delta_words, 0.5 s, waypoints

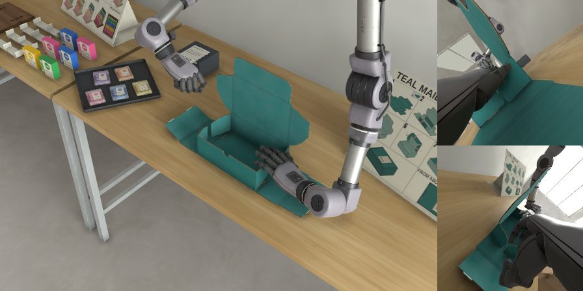R -89 965 1316, 9 99 -6, 83 -11 -55, 18, tips 15 23 108, 23 69 110, 5 44 74, -11 40 66, -27 37 59. L 175 1099 1060, -37 81 46, 42 59 -69, 29, tips 56 -104 74, 30 -141 99, 5 -154 102, -20 -145 98, -44 -121 86. Base. Camera 1915, 0 67 74, 100 0 0

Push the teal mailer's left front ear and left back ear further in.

R left 25 up 8 away 25 tipnear 1 cw 2 tipright 2 open 1t500500500i500500500m500500500r500500500l500501499 L right 2 down 13 away 7 tipnear 1 ccw 1 tipright 2 close 14t490497500i499503504m500500500r500501500l502506507 B500500500
